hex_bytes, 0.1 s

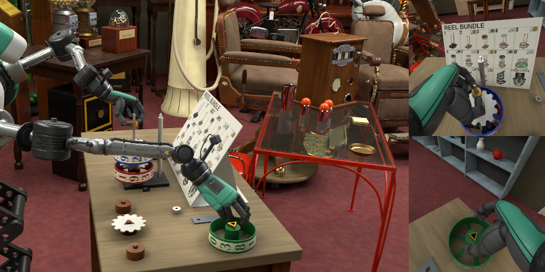R 115 649 1146, 34 88 32, 69 0 -73, 60, tips 15 10 124, 24 84 125, 6 85 125, -10 40 66, -21 39 60. L -199 528 1474, 36 87 -33, -74 5 -67, 8, tips 17 -30 107, 18 -61 109, 6 -45 63, -10 -43 56, -22 -41 51. Base. Camera 736, 2 35 94, 100 -5 0

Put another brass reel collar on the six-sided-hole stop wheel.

8008008008008008006048008008008008008008008008008008008008008008007A78038B1800800800FFF800800800800800800800800800800800800800800800800800800
